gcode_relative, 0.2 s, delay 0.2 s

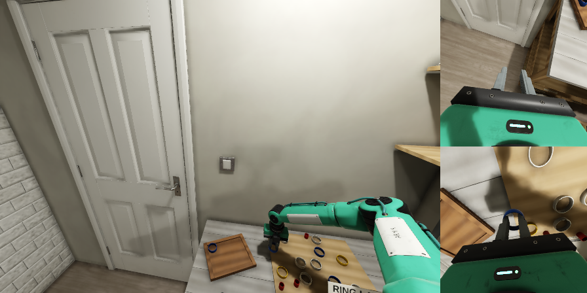R 546 -523 841, -1 -1 -100, -61 -79 1, 20. L 434 189 863, 63 -27 -73, -40 -91 -1, 30. Base. Camera 139 -39 1604, 85 -38 -35, -41 -91 0

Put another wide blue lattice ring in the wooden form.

T1 G91 G1 X10.4 Y46.0 Z0.3 A0.0 B0.1 C4.4 S24.4
